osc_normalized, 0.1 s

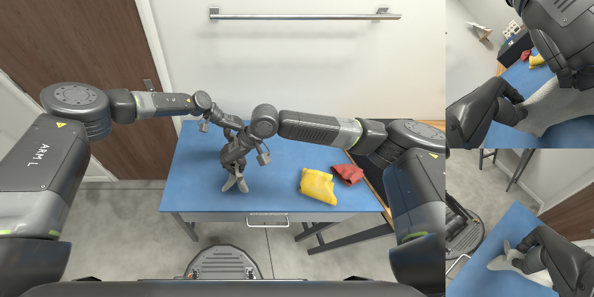R 367 -46 320, 0 -21 -98, 0 98 -21, 7, tips 14 29 126, 21 50 126, 4 51 127, -13 48 123, -28 49 109. L 516 -61 319, 0 -20 -98, 0 98 -20, 6, tips 15 -30 125, 21 -52 126, 4 -51 126, -13 -47 122, -27 -70 109. Base. Head 0 48. Camera 78 -1 773, 66 0 -75, 0 -100 0

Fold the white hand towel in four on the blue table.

[0.000, 0.000, 0.000, 0.000, 0.000, 0.000, 1.00, 0.000, 0.000, 0.000, 0.000, 0.000, 0.000, 0.000, 0.000, 0.000, 0.000, 0.000, 0.000, 0.000, 0.000, 0.000, 0.000, 0.000, 0.000, 0.000, 0.000, 0.000, 1.00, 0.000, 0.000, 0.000, 0.000, 0.000, 0.000, 0.000, 0.000, 0.000, 0.000, 0.000, 0.000, 0.000, 0.000, 0.000, 0.000, 0.000, 0.000, 0.000, 0.000]
